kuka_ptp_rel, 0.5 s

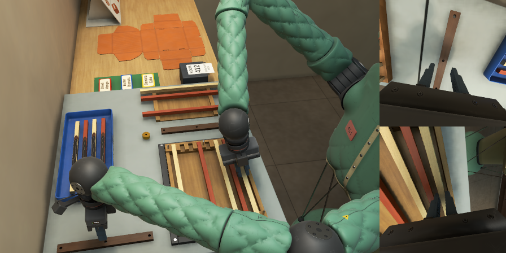R joints 133 20 -123 119 -45 62 164, 550 35 44, -21 1 -98, -98 3 21, 13. L joints 108 27 -106 66 -73 89 36, 980 188 76, 0 0 -100, -2 -100 0, 40. Torso joints 448. Camera 865 814 966, -14 -73 -67, -98 18 0

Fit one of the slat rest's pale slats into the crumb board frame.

R: PTP_REL {A1 5.03, A2 -2.56, A3 -2.94, A4 4.86, A5 -9.48, A6 -7.87, A7 7.79}
R: GRIP(6.8)
L: PTP_REL {A1 -0.06, A2 -0.11, A3 -0.01, A4 -0.19, A5 0.01, A6 0.03, A7 -0.08}
